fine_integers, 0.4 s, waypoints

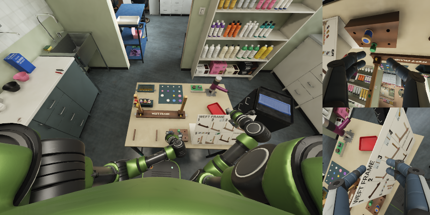R 418 -439 321, 42 -27 -86, -83 -49 -25, 45, tips 0 -32 145, 12 31 147, -12 30 147. L 362 -99 134, 55 -31 -77, 31 94 -15, 47, tips 0 33 145, 12 -31 146, -12 -32 146. Base. Camera 99 1 955, 51 2 -86, 4 -100 0
41791,-43945,32138,25747,-15798,8136,4503,0,-3180,14517,1151,3069,14672,-1152,2997,14658,36201,-9872,13374,3247,24607,-3277,4702,0,3253,14521,1152,-3142,14633,-1152,-3178,14613,0,0,0

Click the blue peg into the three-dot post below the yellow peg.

41800,-43958,32126,25775,-15776,8138,4530,0,-3237,14590,1151,3104,14646,-1151,3029,14664,35029,-13536,10257,4072,26973,-3335,4676,0,3187,14495,1152,-3190,14621,-1152,-3228,14643,4,1,0
